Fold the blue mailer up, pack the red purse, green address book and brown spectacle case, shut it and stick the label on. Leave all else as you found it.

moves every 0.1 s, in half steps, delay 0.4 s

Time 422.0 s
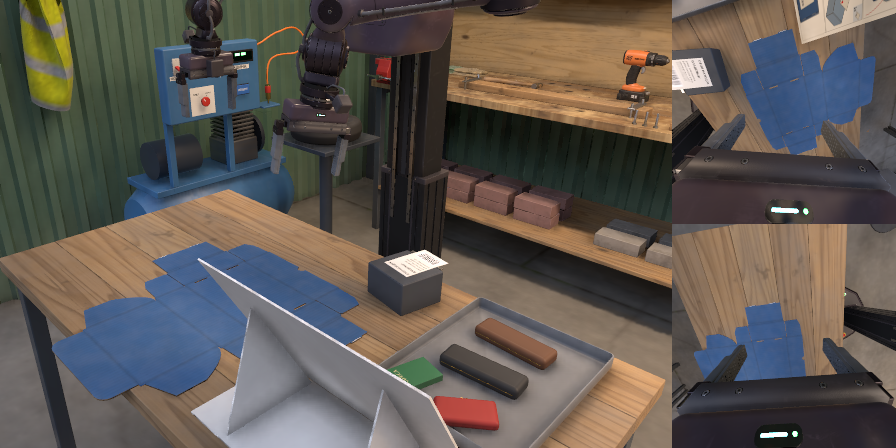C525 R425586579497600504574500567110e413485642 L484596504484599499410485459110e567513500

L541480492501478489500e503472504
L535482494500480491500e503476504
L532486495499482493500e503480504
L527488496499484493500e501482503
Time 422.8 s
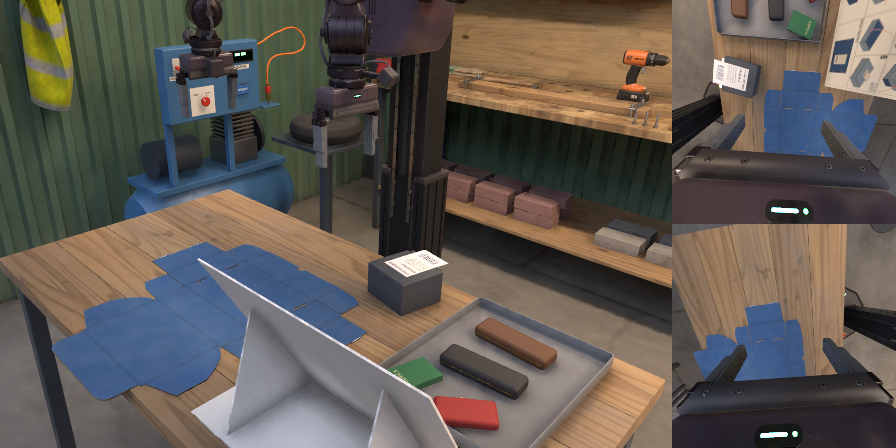C525 R425586579497600504574500567110e413485642 L502588498501600497429498430110e573499502

hold
hold
hold
hold
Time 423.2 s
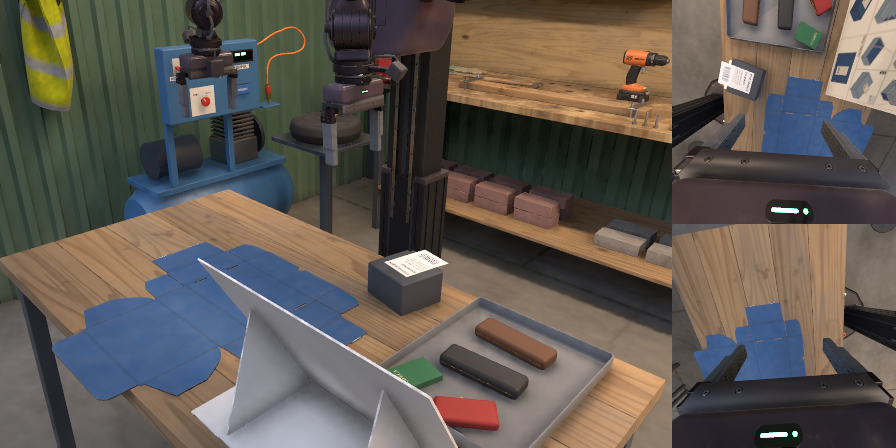C525 R425586579497600504574500567110e413485642 L506586498503600496433499426110e574496502

L502498505
hold
L502498505
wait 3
R501502503 L501502503
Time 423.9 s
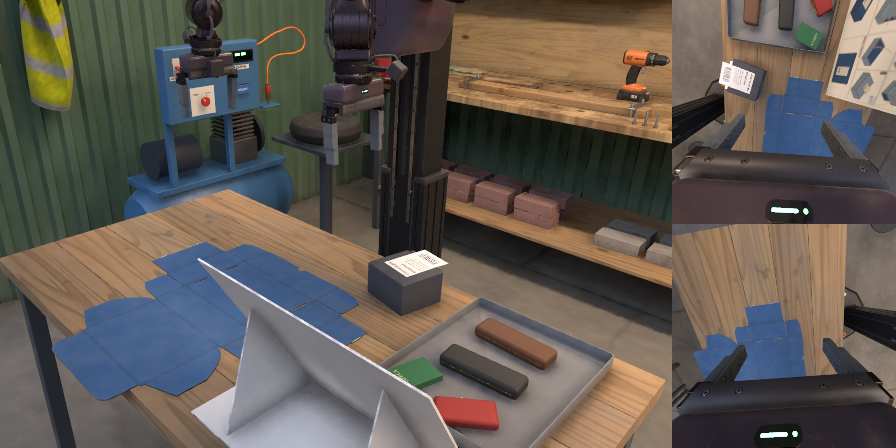C525 R425586579497600504574500567110e413485642 L506586498504600496433500426110e574496502

R501512503e500514496 L501510503e494510499
R501522503e500526496 L501520503e494522499
R503532504e500534496 L501530503e494532499
R501540503e501538494 L501540503e492538498
R501548503e499544493 L501548503e492542498
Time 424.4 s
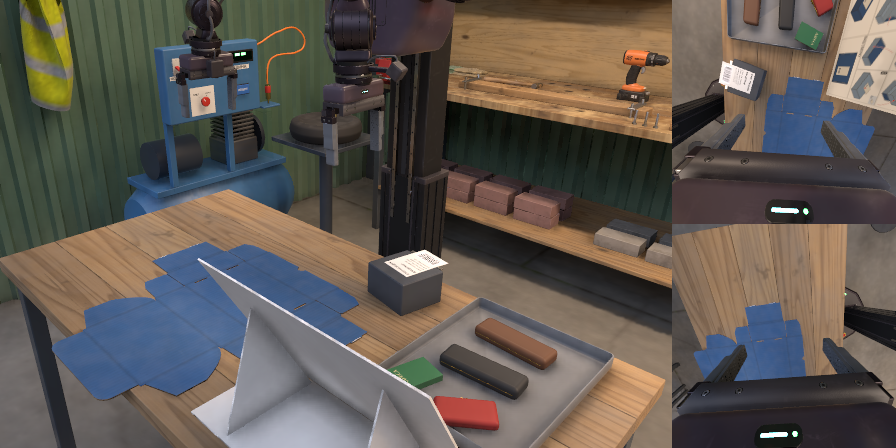C525 R425586579497600504574500567110e413485642 L506587498504600496433500426110e574496502

R501542503e500542496 L501542503e494540499
R501540503e500542496 L501538503e494540499
R501538503e500542496 L501536503e494540499
R501536503e500540496 L501534503e496538500
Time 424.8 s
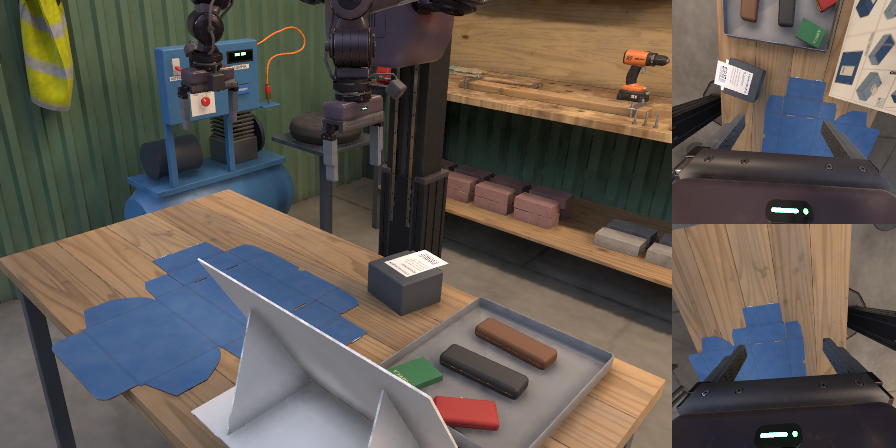C525 R425595579497600504574500567110e413492642 L506595498504600496433500426110e574503502

R501536503e500540496 L501536503e494540499
R501536503e500540496 L501536503e494538499
R501534503e502538496 L502536501e496536500
R501540503e500542496 L501540503e494540499
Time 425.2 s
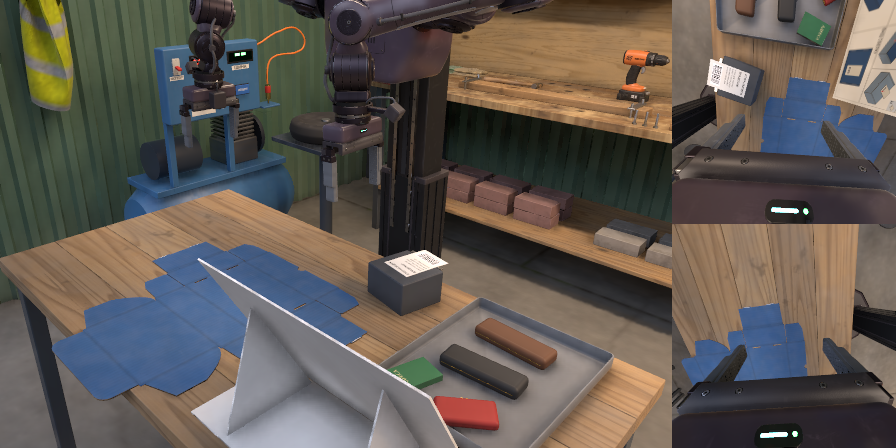C525 R425604579497600504574500567110e413501642 L506604498504600496433500426110e573512502

R503540504e500542496 L503540504e494540499
R501538503e500542496 L501538503e494540499
R501536503e502540496 L501534503e496540500
R501538503e500542496 L501536503e496542500
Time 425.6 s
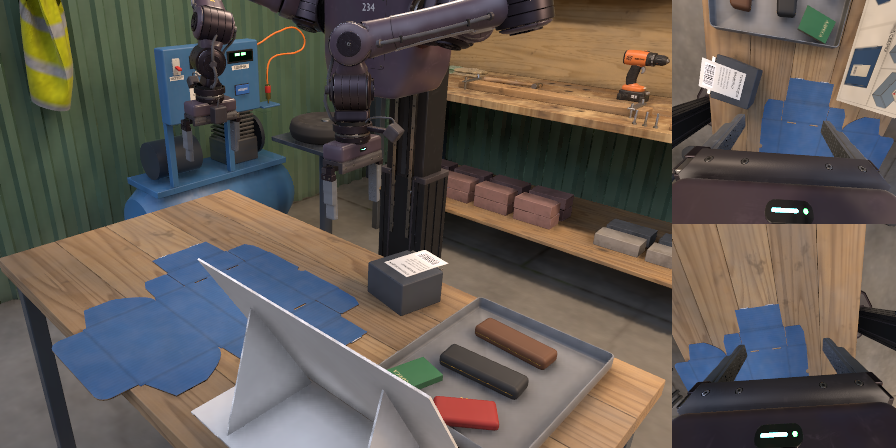C525 R425612579496600504574500567110e413510642 L506613498504600496433500426110e573520502

R501540503e500544496 L501540503e494542499
R501540503e500544496 L501540503e494542499
R501540503e500542496 L501538503e494540499
R501536503e500540496 L501536503e494538499
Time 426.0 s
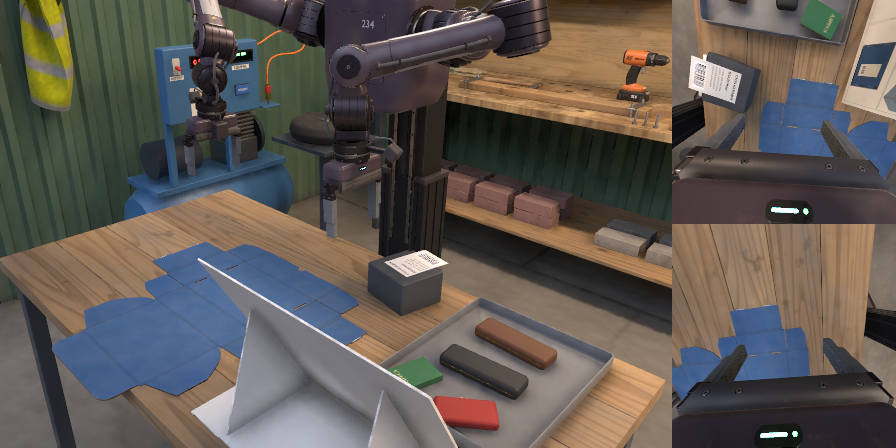C525 R425621579497600504574500567110e413519642 L506621498504600496433499426110e573530502

R501534503e500538496 L501534503e494536499
R501530503e502534496 L501530503e496534500
R501522503e503528499 L502520501e497530501
Re502518496 L502508501
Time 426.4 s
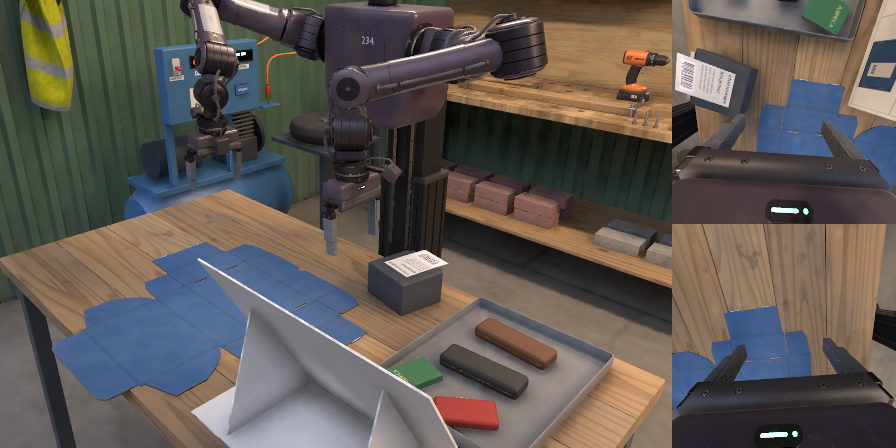C525 R425631579497600504574500567110e413528642 L506631498504600496433500426110e573539502

hold
hold
hold
hold
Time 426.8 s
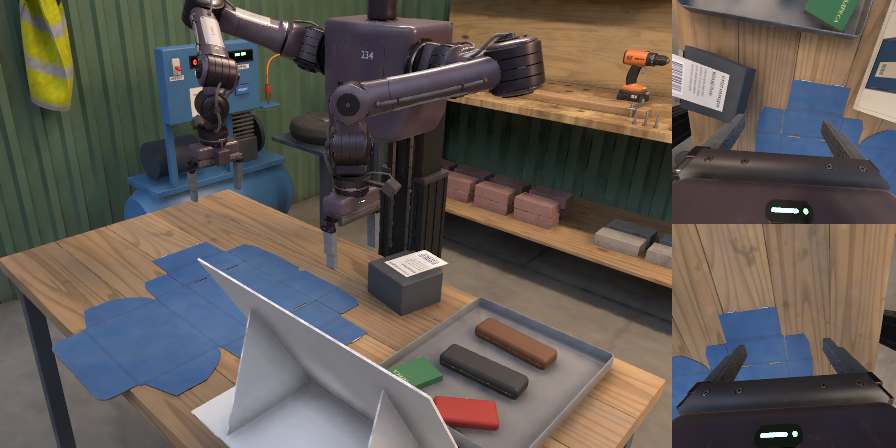C525 R425637579497600504574500567110e413535642 L506636498504600496433500426110e574546502

R499530502500500500460 L500528500500500500460
R499558502500502500460 L501558498500500500460
R499568502500502500460 L502568496500500500460
R499566502 L499566497
R500566504499500502460e497530480 L501564498500500500460
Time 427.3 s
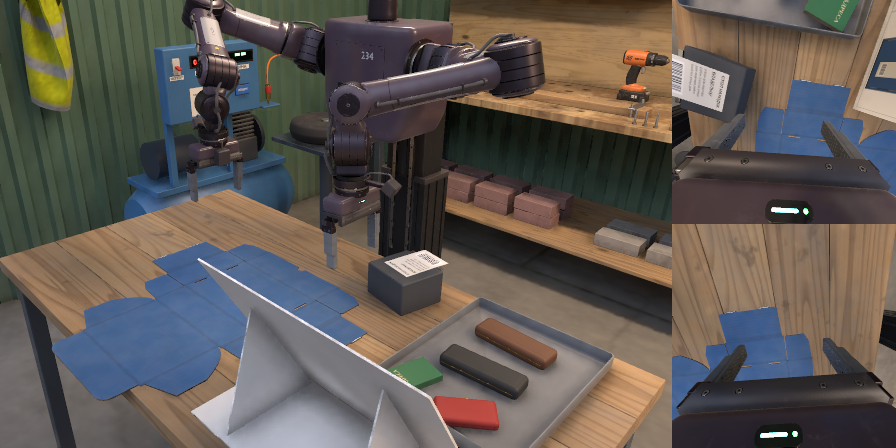C525 R425636579497600504574500567110e413536642 L506636498504600496433500426110e574547503

R500566504497500501460e498532478 L503564499500500500460e477520497
R505564507498500499464e496544482 L505562503499500502462
R514562512e493558492 L508560511
R526556519e492566502 L516556525e502540501
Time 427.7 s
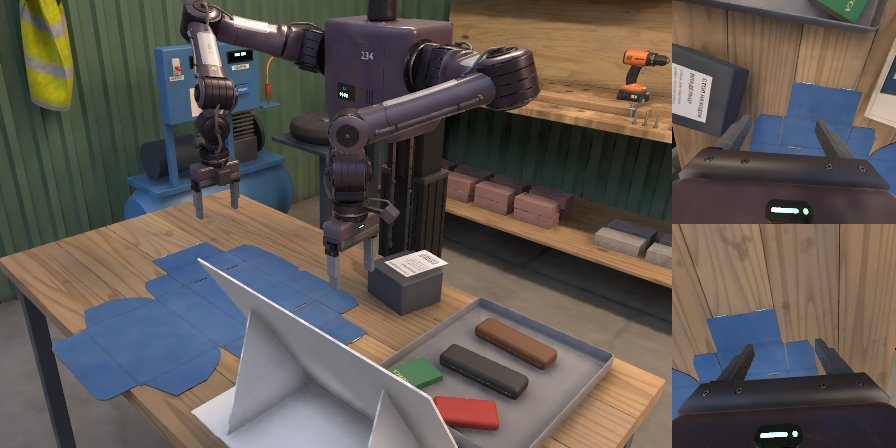C525 R425650579497600504575500566080e412543638 L505650497504600497433500426084e571552501

R532548522e494558506 L522548535500500500500e509542500
R525534513 L514534525
R512522502 L500520513
R506518497 L495516509
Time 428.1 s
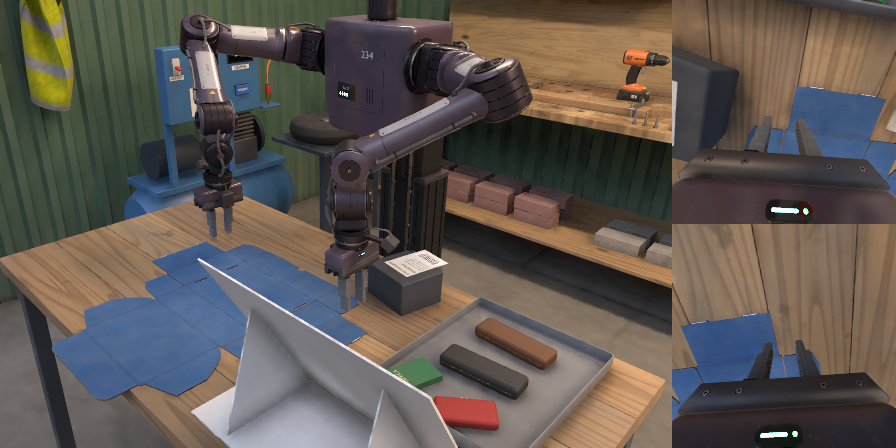C525 R426665580497600504575500566032e411552636 L506665497503600497433500426032e567557500

R508524493500502500500 L493524510
R508526493
hold
hold
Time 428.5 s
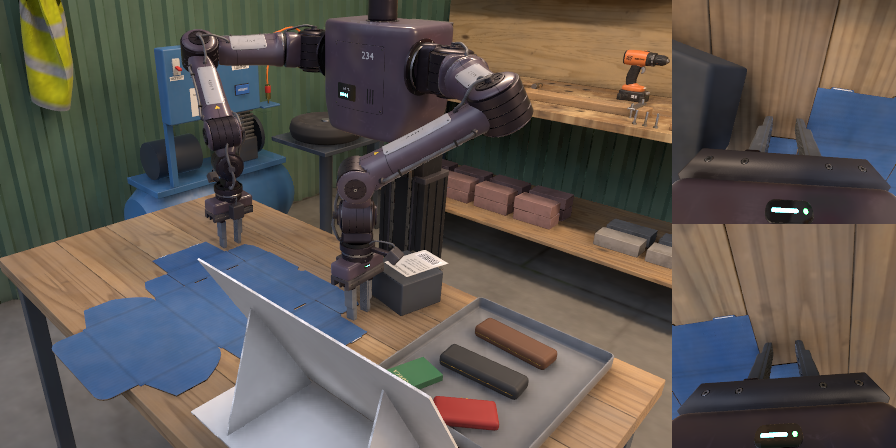C525 R430672582496600504575500566032e410560636 L509672502504600496433500426032e568562500

R511516492 L491514513
R515508490 L487506516
R519506485 L482504520
R525506479 L480504524
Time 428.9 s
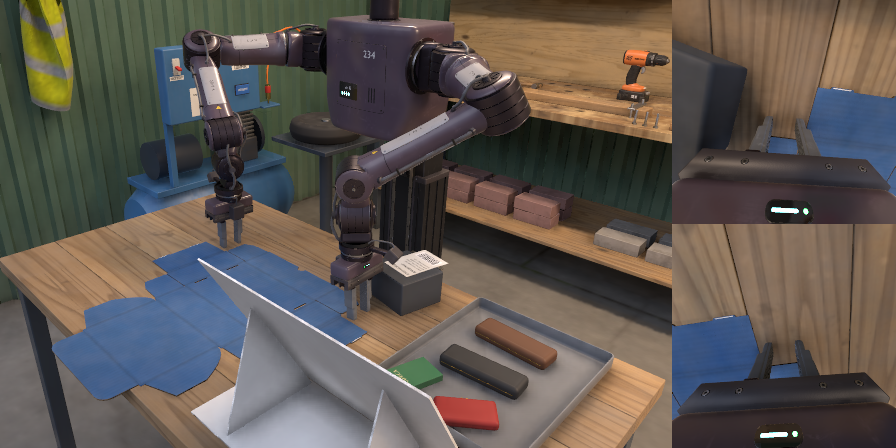C525 R430672583496600505575500566031e411561635 L509672502505600496433500426032e567562500

R525506479 L480504524
R525506479497500496500 L482504520504500500500
R518500483508500486500 L490500515514500491500
R517496484516498475500 L491496513523502483500
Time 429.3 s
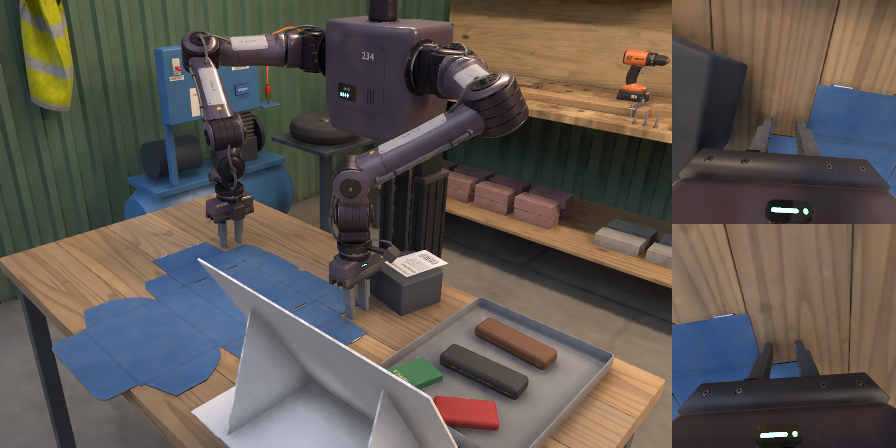C525 R431672582495600505575500566032e411561634 L508672503505600496433500426032e567563500

R517496484512488473500 L488494514525514484500
R517494484505480478500 L490494515520522493500
R519484485499484486500 L489484517513516500500
R523470483 L487470520
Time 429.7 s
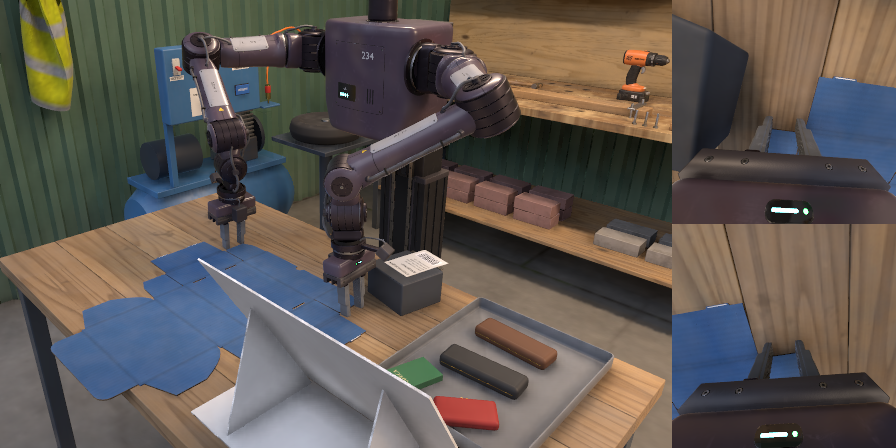C525 R433672580498600510575495565032e412561631 L506672505508600499433505426032e562563500

R528456477 L478456524
R534450471e508474486 L471450532e485476503
R544452460 L461450543e473468504
R552458451 L451456553505504503500e458468507
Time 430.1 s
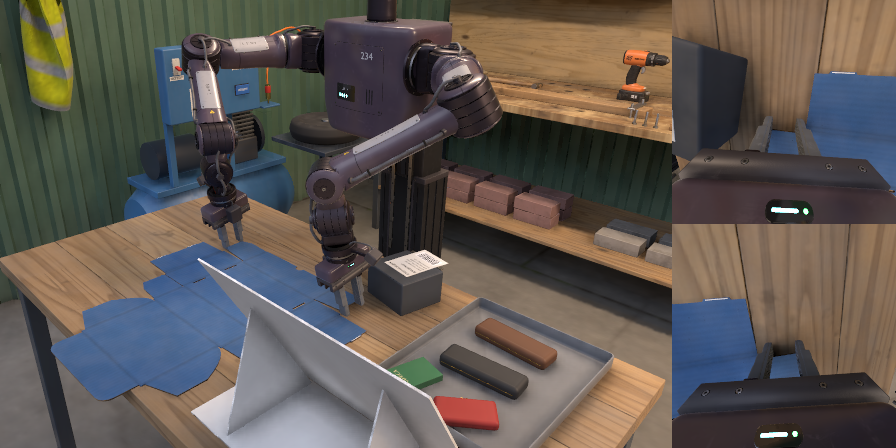C525 R433670580509598519568480571032e413561627 L506670505519598509428520434032e556562500

R558474443 L444474561e445480509
R555484445 L446484557
R556500446 L446500557
R553518452 L452518556
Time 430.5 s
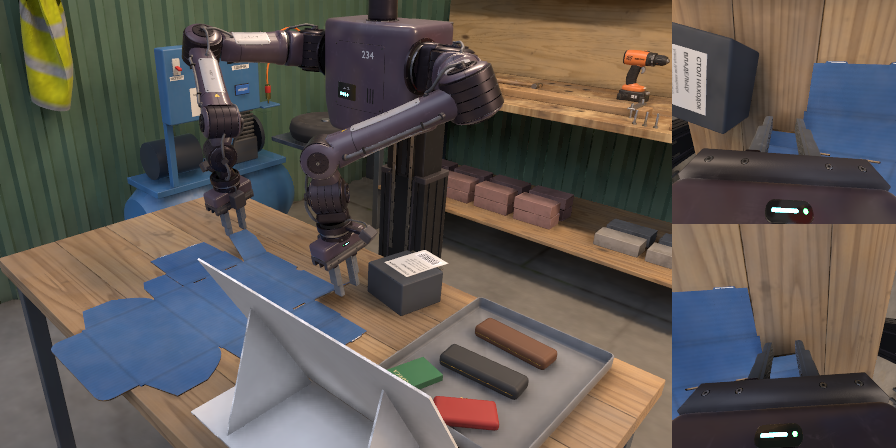C525 R437659576508598518568481571032e414555625 L502659509518598508428519434032e555556500

R545536458 L458536548
R535552469 L467552537
R521556482 L480556524
R509548491 L492550511
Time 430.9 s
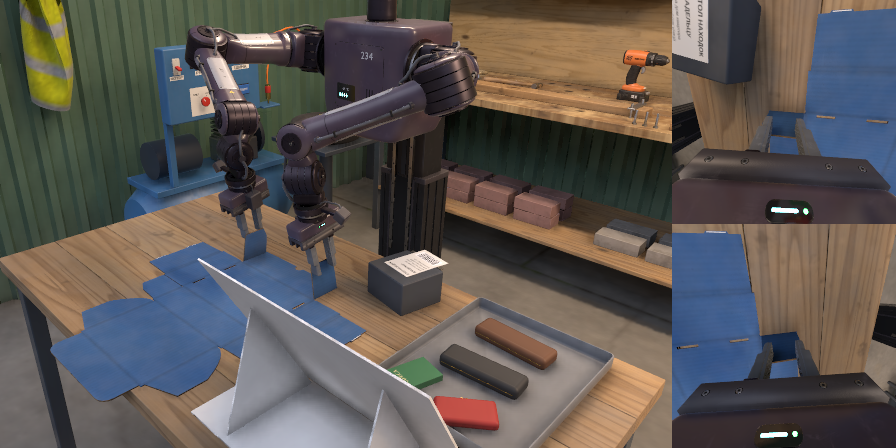C525 R449656563510598517566480572032e420556614 L490656521518598510427520435032e543555503

R503530499 L500530504
R500516504 L500514504
R495516513e499502502 L495514513e485502506
R491516525 L491514525
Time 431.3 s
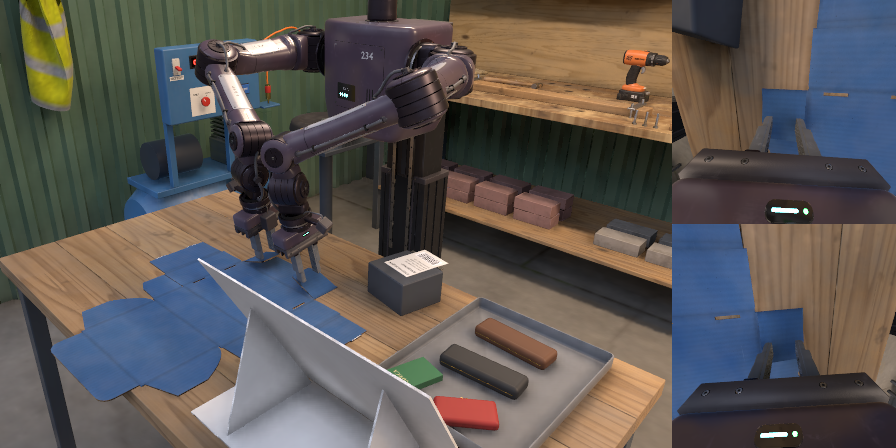C525 R457666556511598517566480572032e427563605 L483666529518598510427520435032e533561506

R485516535 L485514535
R482516542 L483514543
R483516543 L484514542
R485516540 L485514540
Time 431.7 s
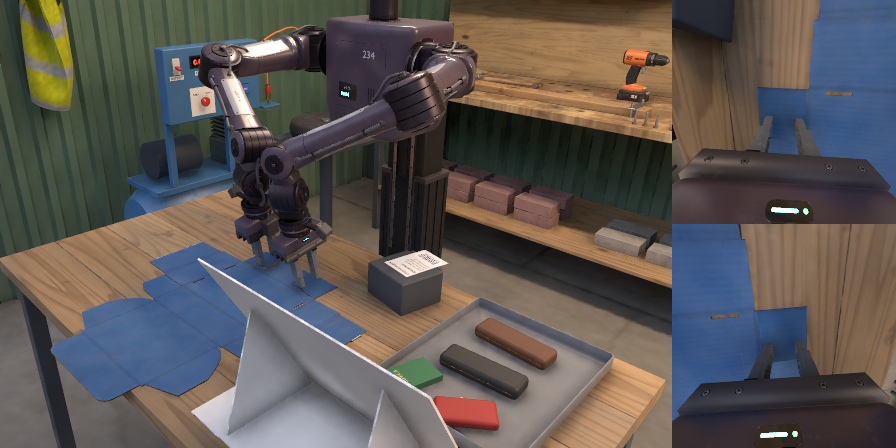C525 R457668555510598515567482572032e427564605 L482668530517598509427518434031e531562506

R486516538 L486514538
R487516536 L487514536
R492516527 L492514527
R496508520 L498506517
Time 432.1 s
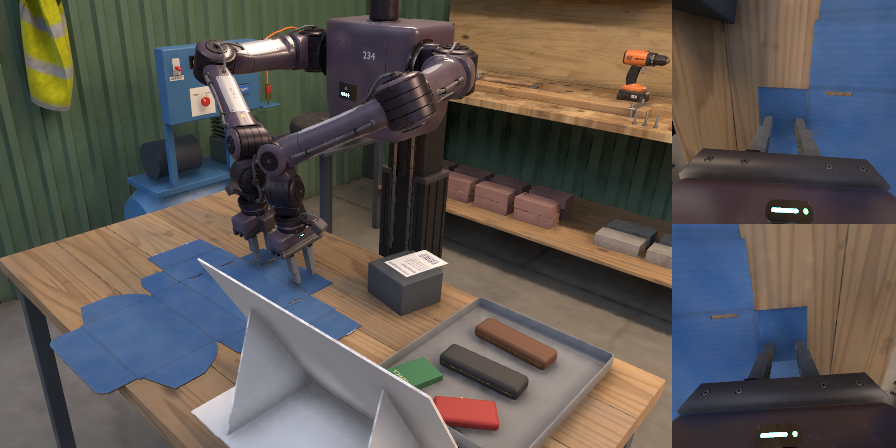C525 R454668561510598515566482573032e423563610 L479668535517598509427518434031e527563508

R489472524 L509470505
R481430531 L519426490e528444486
R469406540 L534404471e544422483
R459412551502500501500e479432555 L551412457e561434480
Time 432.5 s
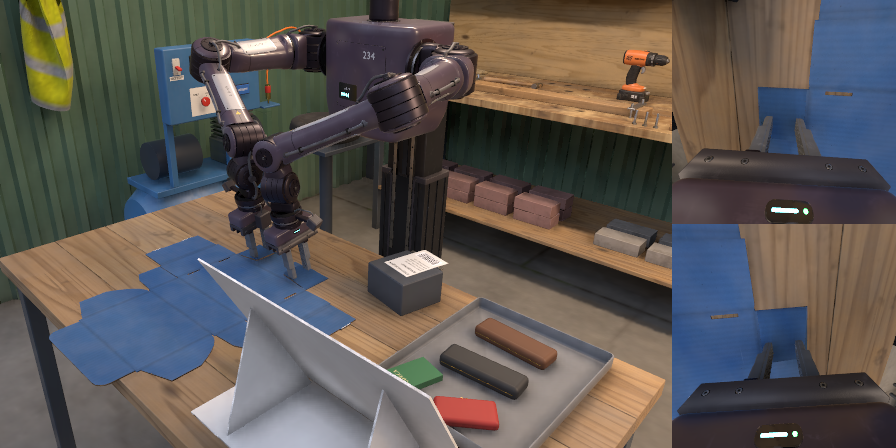C525 R452668565510598514566482573032e420562614 L477668539517598508427518434032e524564510

R446442562e483438561 L564442441e573460478
R431470565e481462569 L565472426500500500500e574478481
R415496552498500504500e482488563 L550500411496500503500
R406516536494500506500 L532516403494500506500
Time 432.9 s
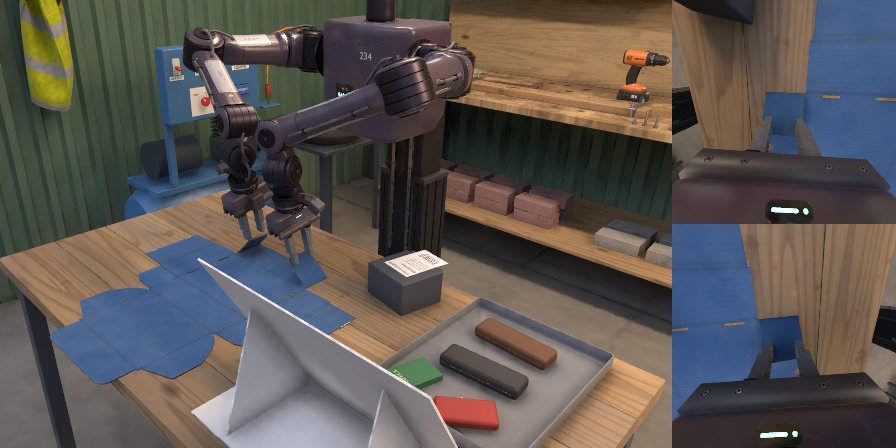C525 R447656571511598516566481572032e416555622 L480656537517598510427519435032e531554507

R399528523493500508500 L518526399492500507500
R398532513493500510500 L512530397489500508500
R399532509490500510500 L510532397491500509500
R398530508490500510500 L509532396490500510500
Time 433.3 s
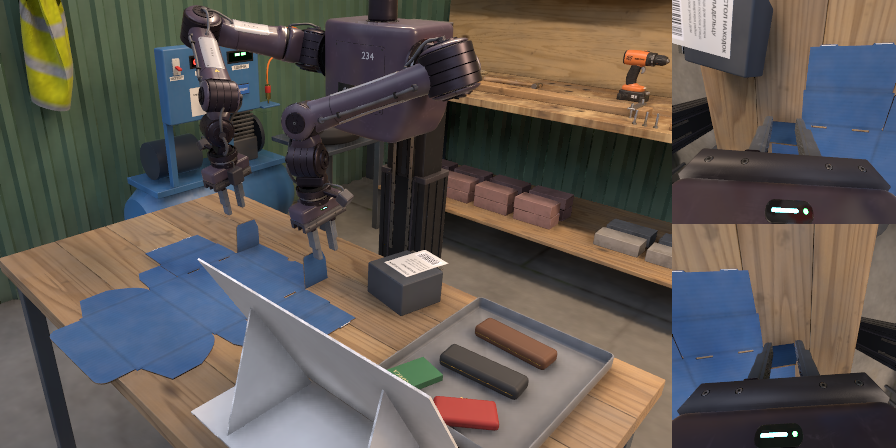C525 R432648583509598516567482572032e412545637 L493648521516598509426518435032e548548503

R398530508490500510500e493528517 L508530397490500510500
R407528509492500511500e493536512 L508528405491500509500
R442518507 L506516442493500505500
L502504483
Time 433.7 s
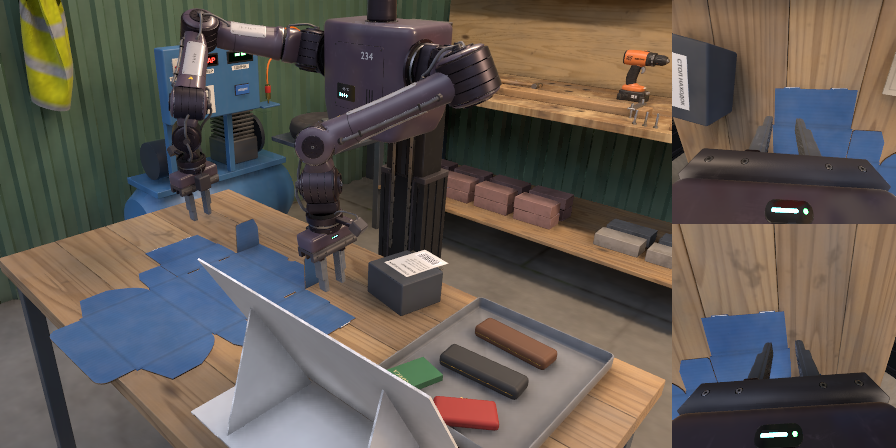C525 R410655586503599510567491573032e410548644 L496655498510599504426510434032e555551501

hold
R504496502497500501500
hold
hold
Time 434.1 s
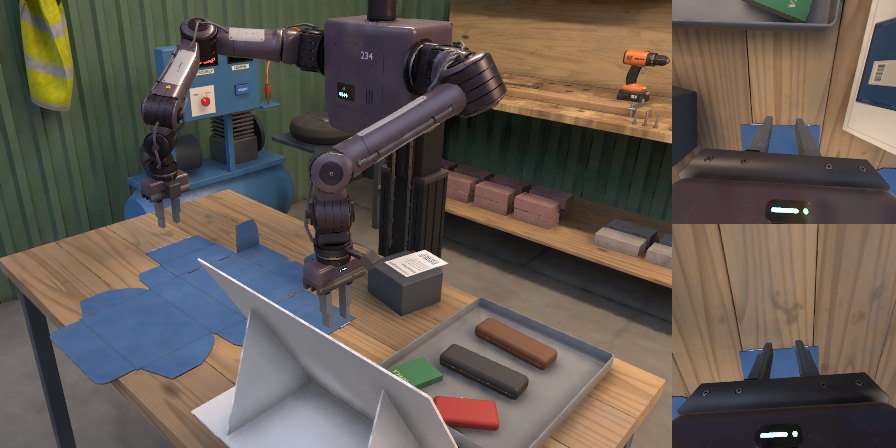C525 R390661588497600504568499574032e408554648 L498661478504600498425502434032e557554501

hold
hold
R500520500 L502518505
R496538498500498500500 L501538510500498500500
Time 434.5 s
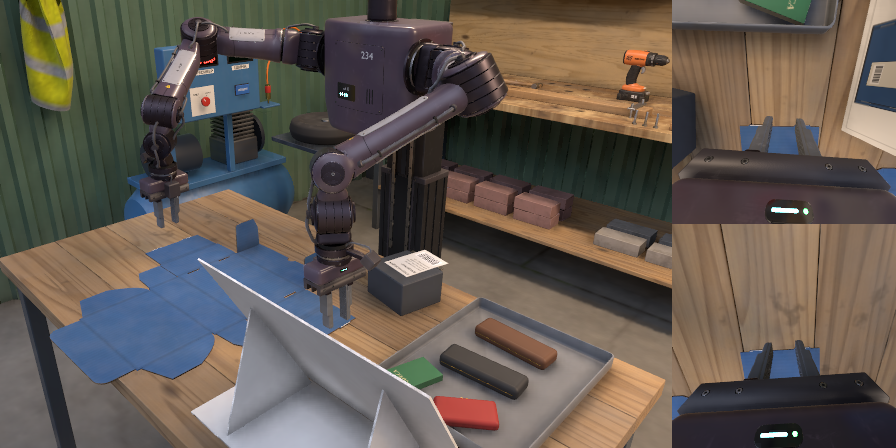C525 R390661588497600503568500574032e408554649 L498661478504600497425501434032e557554501

R492546498500496500500 L501546510500496500500
R493542496 L501542510
R502532496 L498530512
R511518492 L492518514
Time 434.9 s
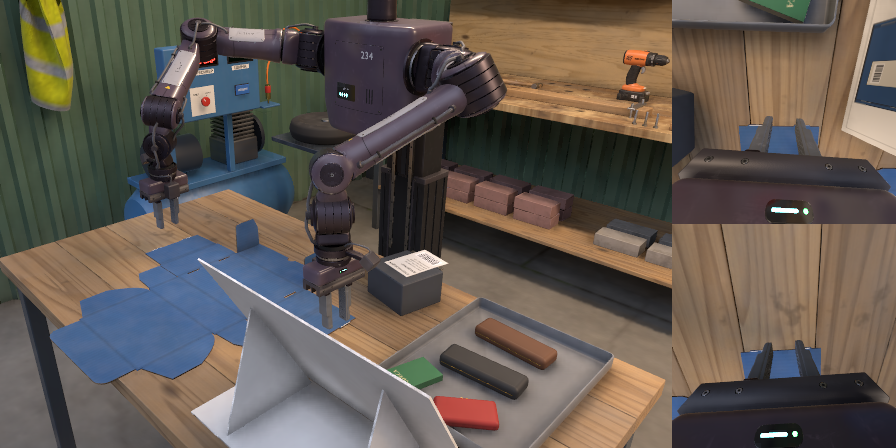C525 R390662588497600503568500574032e408555648 L498662479504600497425501434032e556554501

R514506491 L488508514
R518504487500498500500 L487504516
R517504484 L483504518
R518504483497500501500 L484504517501500503500
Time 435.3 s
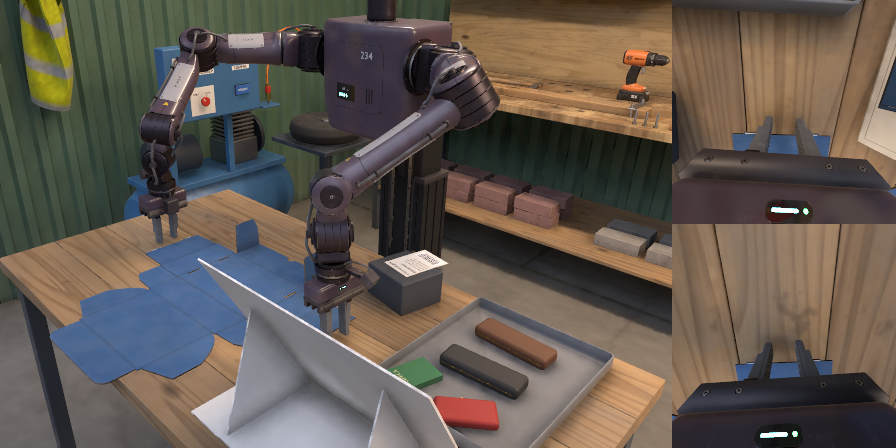C525 R389672587497600503566500575032e408560644 L497671480504600497426501432032e554559500

R516502488488498509500 L488500514491502513500
R516496488477500517500e492510553 L491496513481500522500e556510494
R516494488475510516500 L491494513483490523500e555516495
R516494488480518507500 L491494513492482519500
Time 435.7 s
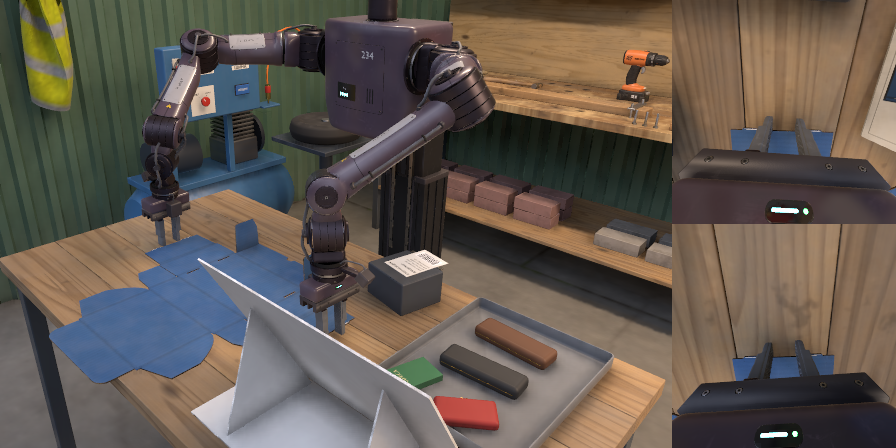C525 R391672585496600504566500575031e409560642 L495672482504600496427500432032e552560501

R514484487486514501500 L489482512498488512500
R516468483 L483468516
R520452479 L480452521
R525444475 L475444525
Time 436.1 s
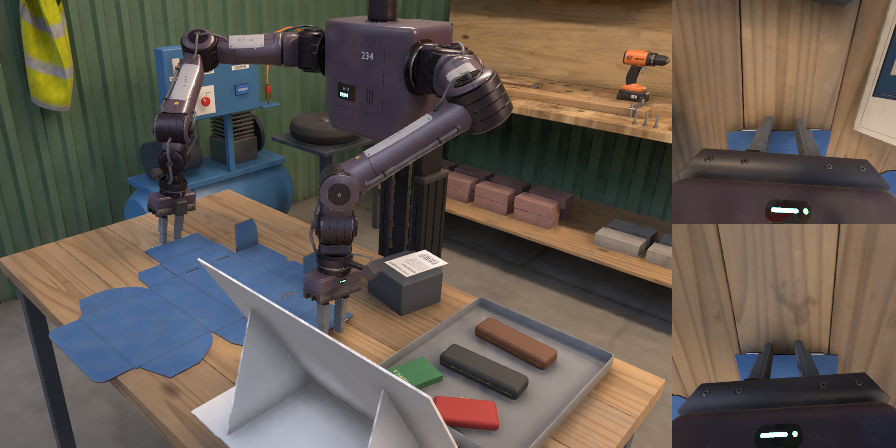C525 R391671585484599494568515571031e408561650 L495671483494599484431485430032e561561500

R532438470 L472440530
R533438468 L469438531
R533436468 L469436533
R538434464 L464434537e471470503
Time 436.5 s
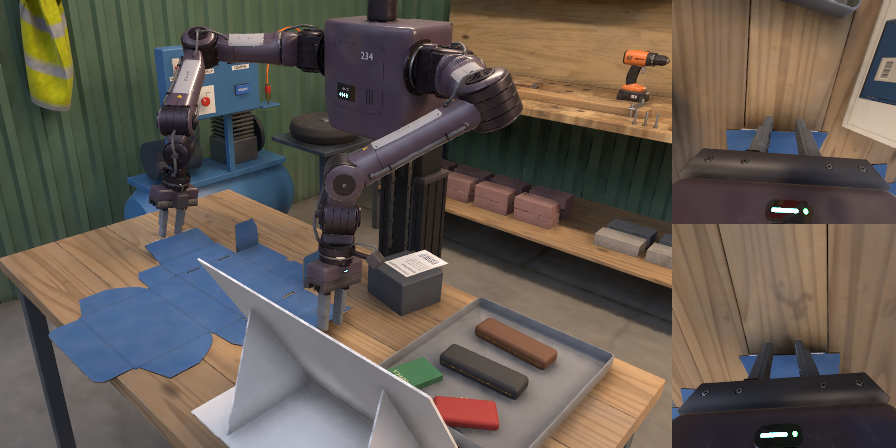C525 R392665584481598492572520566032e408559654 L494665484492598481435481427032e564559500

R544440460 L459440542
R543448462e508476456 L461450543
R528468477e506484467 L476470528
R506490497e502494492 L496490507
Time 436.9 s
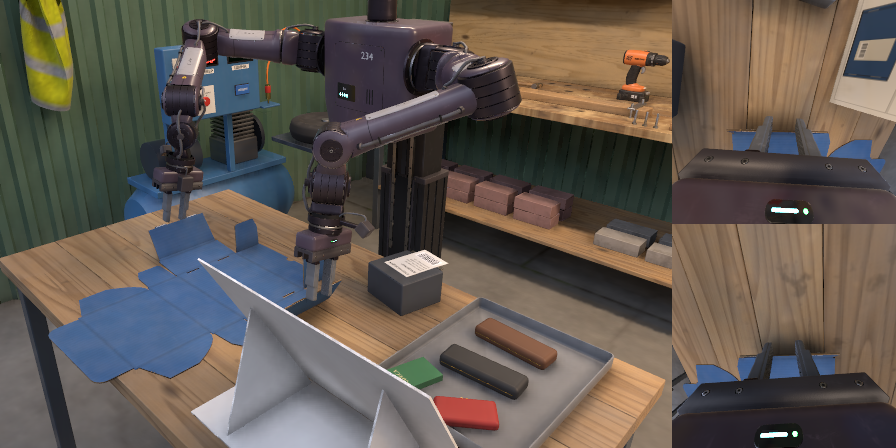C525 R398652578482598490572520566032e408554653 L488652489490598482435480426032e563555500

R473510529 L530510473
R445524556 L556522446
R433534561501500498500 L563532434502500501500
R432536545504498497500 L547536434503500499500
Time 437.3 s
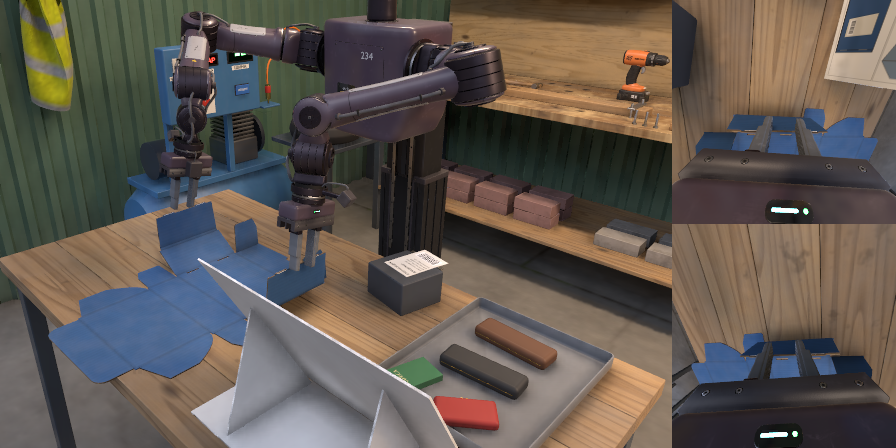C525 R406641570483598490572520566032e409549647 L481642497490598483435481426032e557550501

R445524493507496495500 L494526444507504492500e454506498
R459508437511492492500 L437510457509508487500e393494501
R467502409513490489500 L410502465511510488500e365498511
R473502411513492489500 L410500472511510488500
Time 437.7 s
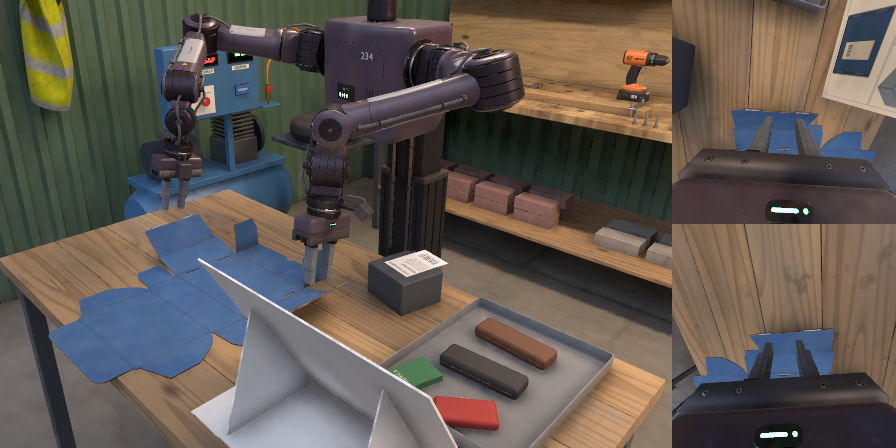C525 R396646579483598490572519566032e408552656 L490646487490598483435481426032e567553501

R482504429509494491500 L427504479507508490500
R487512445507494495500 L446514487507504492500
R490524456506494497500 L457524491506504494500
R497554471 L470554497
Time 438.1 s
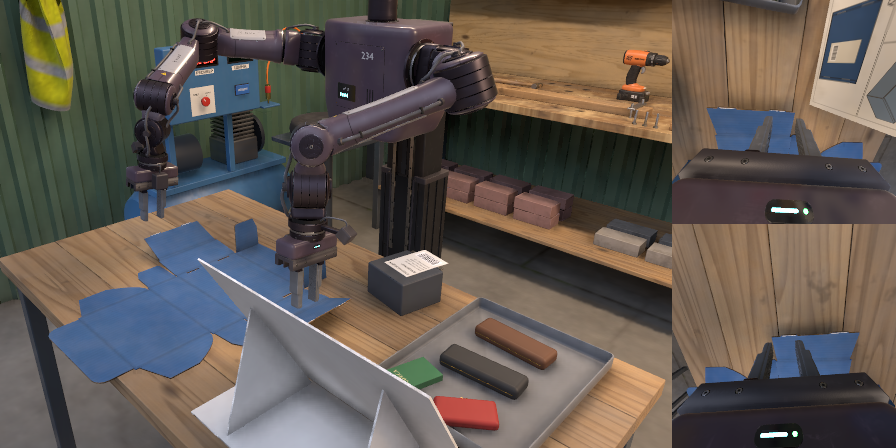C525 R385650570490599497570509571032e410554639 L480650476497600491430491429032e549553501

R502578488500500500500 L487578502
R504556500 L500556504
R504516505
hold
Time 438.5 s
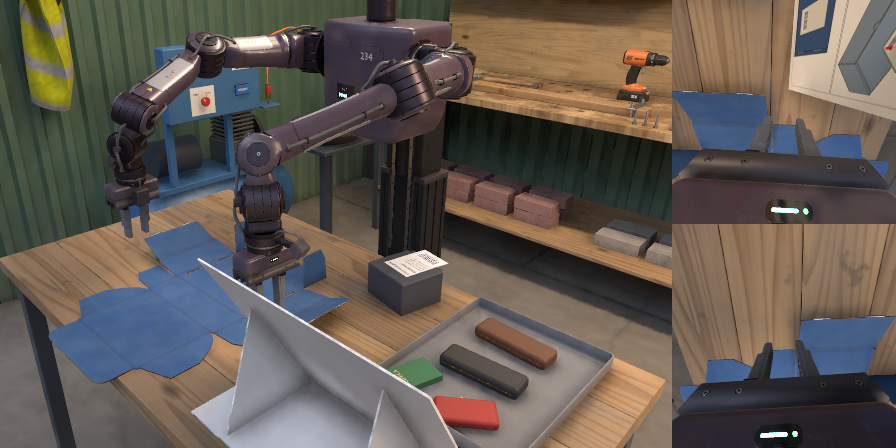C525 R381654556496600504566500575032e420560615 L466653472504600497427501432032e526559509

hold
hold
hold
R503500506 L504500502
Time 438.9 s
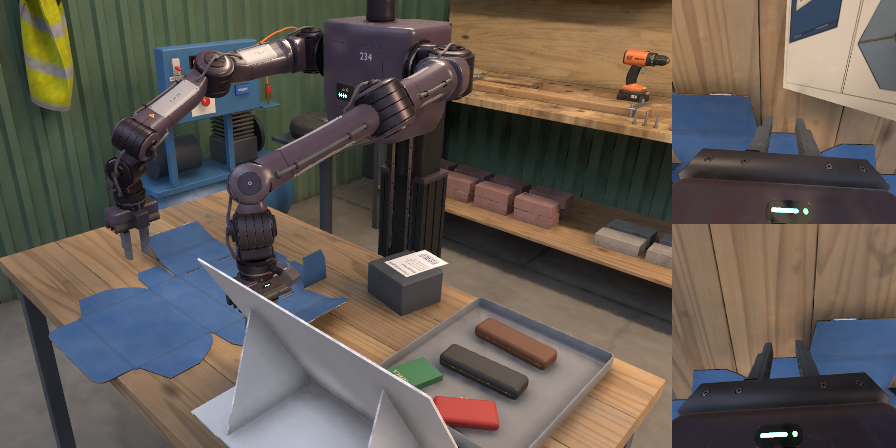C525 R381665553497600504566499575032e424568609 L464665472504600497426501432032e521566512

R504500509 L505500503
hold
hold
hold
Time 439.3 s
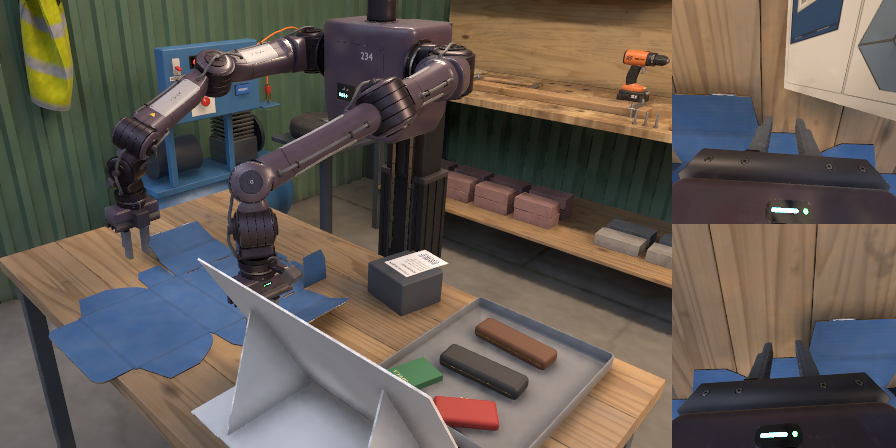C525 R381665553496600504566500575032e424568609 L464665472504600497427501432032e521566512

hold
R505520503 L495522509
R509542500 L487542516
R514538496 L486536517
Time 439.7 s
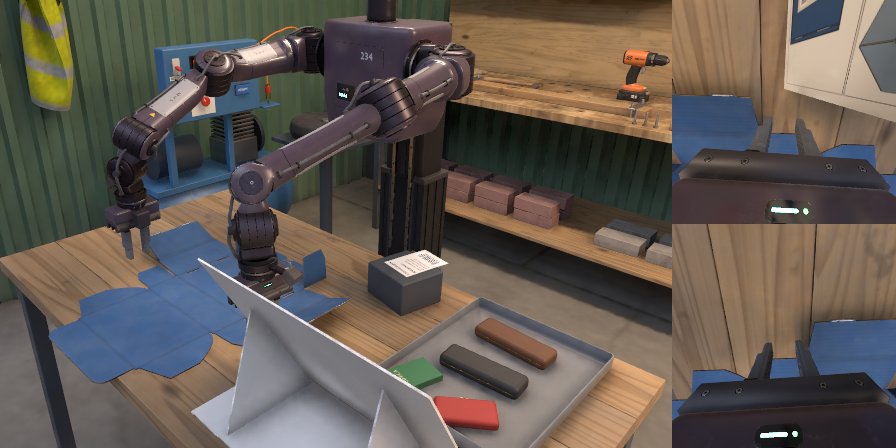C525 R381665554496600504566500575032e423568610 L465665472504600497427501432032e521566512

R515518494 L489518517
R519506494 L493506517
R524504490 L489504524
R525504486 L485506524
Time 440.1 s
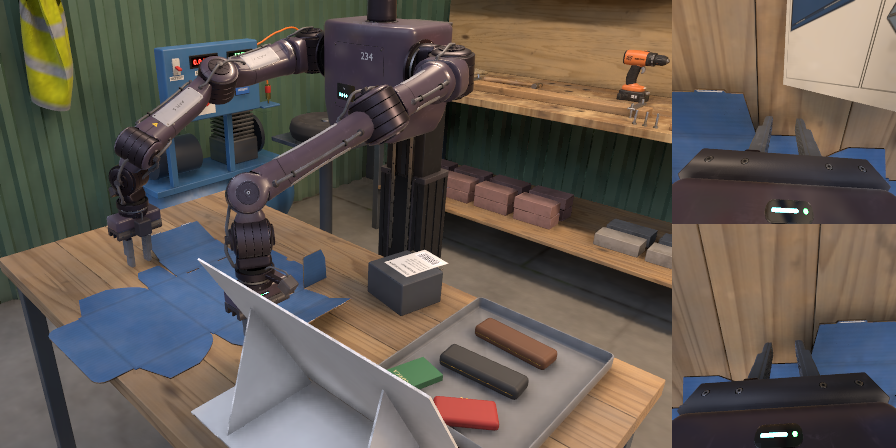C525 R382671553497600504566499575032e426572607 L462671474504600497426501432032e518570515

R526508489498500499500 L487506525502502501500
R520508497493500505500 L491506520494502506500
R518502496484498512500 L492500519487502516500
R519498494479500514500 L492498519487502520500e566494454
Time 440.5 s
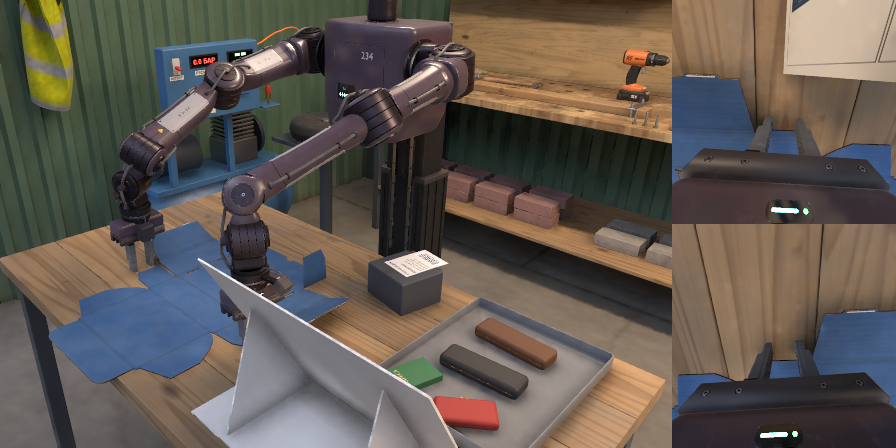C525 R384672551496600504566500575032e430575604 L460672476504600496427500432032e515572517

R519498494479510509500e461502556 L492498519490492519500
R517496493484518505500e481508535 L492494519493482517500
R516486491488512501500e491502513 L488484518500486513500
R519470485492504498500 L483470518
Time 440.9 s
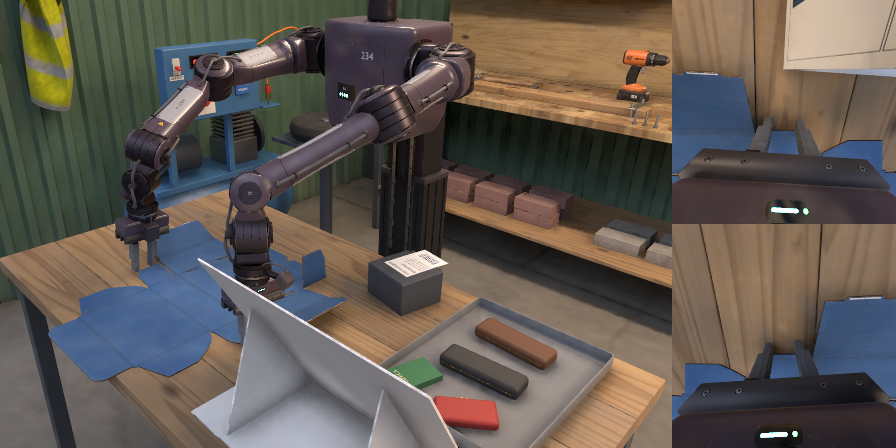C525 R385671550487599498567510574031e423572611 L459671476498599488428490432031e521570513

R526454478 L478456524
R533448472 L471448532
R544450460 L460448544
R553456452 L451456553
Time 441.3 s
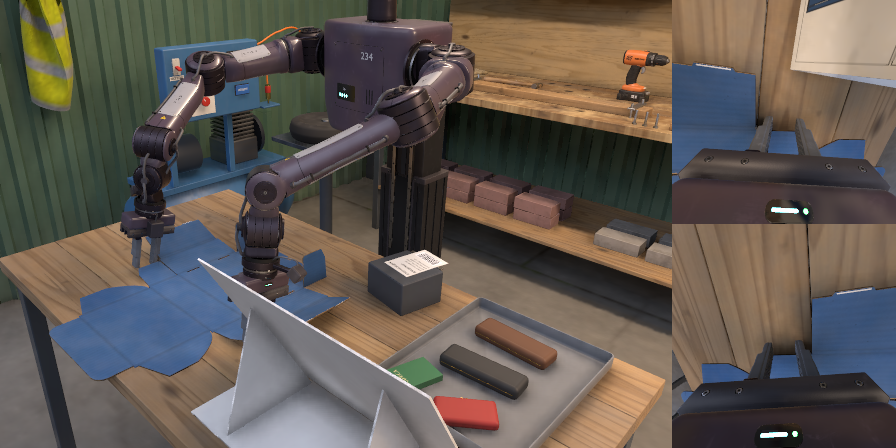C525 R385669551481598492572519566032e416571622 L459669477492598482435481426032e531569507

R564474441 L442474562
R561492442 L442490557
R557502445 L445502556
R556516451 L452516556
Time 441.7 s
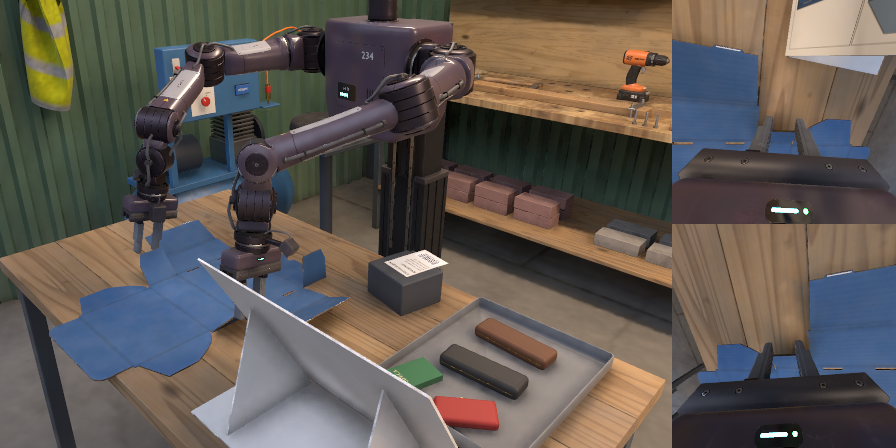C525 R390657546481598491573520566031e416565621 L454657482490598482435480426032e530564507

R549534460 L460534549
R537548470 L468550537
R523554483 L481554522
R510548494 L493548510
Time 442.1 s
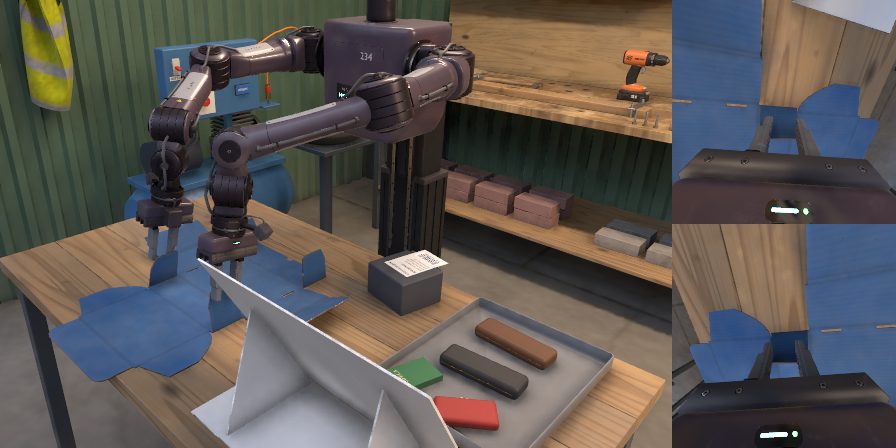C525 R402657533483598490573519566032e422566612 L442657494490598483435481426032e520564512

R504528500 L500528504
L501512503
hold
hold
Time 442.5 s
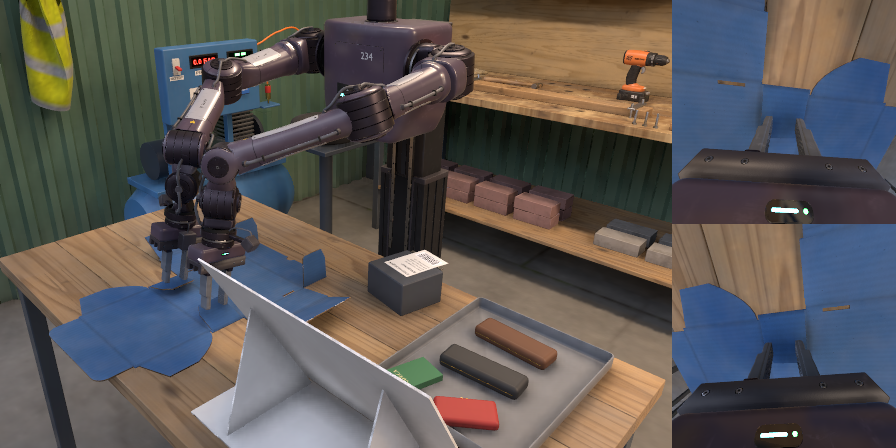C525 R409668527483598490573520566032e430572603 L435668501490598484435481426032e512571519

hold
R513480509500498496540 L507474495498500499540e507482492
R530452516499498493540 L516436488498500499540e517458477
R559456516498498487540 L521410482499500502540e526446469
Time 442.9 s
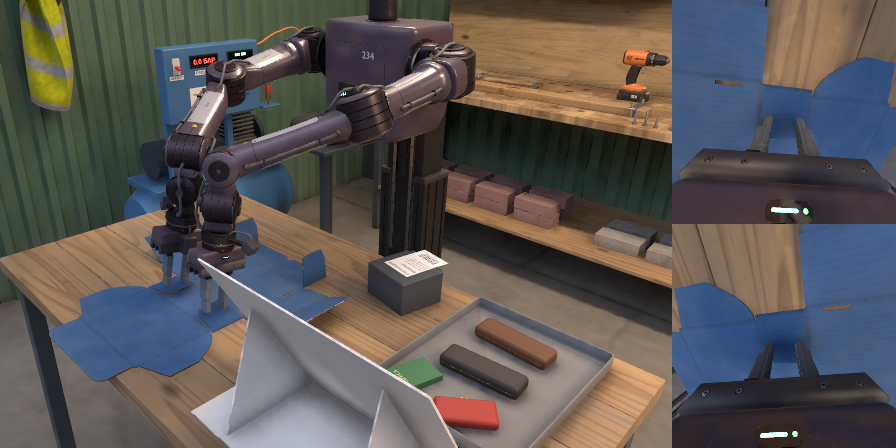C525 R409668527483598489573520566031e431574602 L435668501489598483436480426032e511573521

R596482516497494480540e485494515 L530412482502502501540
R609498513498494478540 L540442472507506499540
R605504511498494478533 L542478464512510499540
R604508509498494478500 L528498474509508500534
